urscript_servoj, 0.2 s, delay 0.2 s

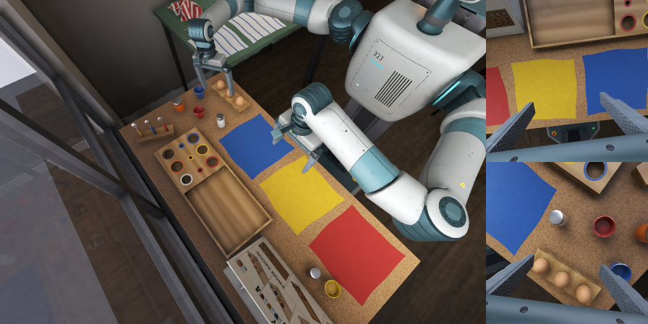R joints 57 77 -50 107 94 -97 3, 486 -492 130, -4 15 -99, 44 -89 -15, 128. L joints 95 13 -78 103 -83 101 -89, 522 -24 233, 0 0 -100, 0 -100 0, 128. Torso joints 667. Base. Camera 853 138 892, -27 -33 -91, -77 63 -1
servoj([0.9984, 1.3460, -0.8717, 1.8723, 1.6456, -1.7014, 0.0441]) # right
rq_move(0) # right
servoj([1.6525, 0.2342, -1.3665, 1.8055, -1.4411, 1.7690, -1.5497]) # left
rq_move(0) # left
set_torso([0.667])
set_base([0.000, 0.000, 0.0000])

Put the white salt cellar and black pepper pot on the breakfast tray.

servoj([1.2269, 1.2137, -1.0735, 1.8948, 1.5890, -1.7439, 0.0131]) # right
servoj([1.6551, 0.2334, -1.3644, 1.8044, -1.4381, 1.7706, -1.5492]) # left
set_torso([0.666])
set_base([0.000, 0.000, -0.0001])
